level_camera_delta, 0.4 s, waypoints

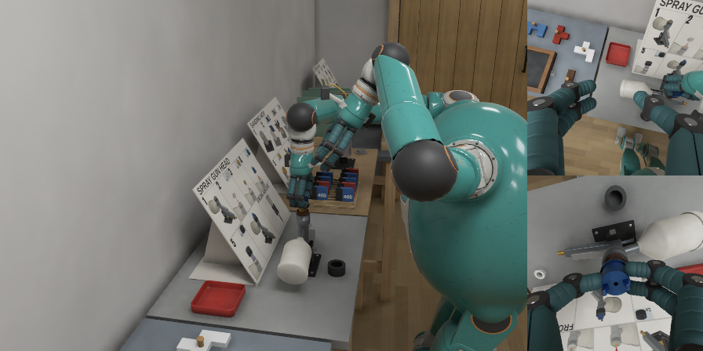R 75 552 1179, 0 100 1, -40 0 -92, 20, tips 0 -20 128, 12 17 131, -12 17 131. L 103 352 984, -57 82 6, 9 -1 100, 43, tips 0 31 145, 12 -30 147, -12 -30 147. Base. Camera 739, -2 37 93, 100 5 0

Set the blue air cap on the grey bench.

R531487500500510500485t500511495i500489494m500489495 L500500500500500500501t500500500i500500500m500500499 B500500500
